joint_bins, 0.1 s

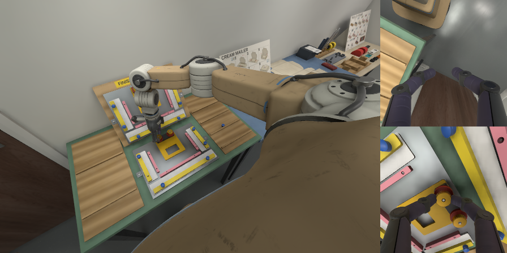R joints 72 15 -82 54 -81 -16 171, 458 -209 56, 0 0 -100, 71 -70 0, 19, tips 0 -18 146, 0 18 146. L joints 108 46 -122 129 -67 -3 101, 297 298 150, 0 0 -100, -37 93 0, 26, tips 0 21 146, 0 -21 147. Torso joints 591. Base. Head -43 52. Camera 73 -50 633, 45 -42 -79, -68 -73 0

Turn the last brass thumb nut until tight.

129 127 126 127 129 130 118 9 128 122 130 128 137 131 128 128 128 128 128 128 128 52 128 128 128 128 128 128 128 128 128 128 128 128
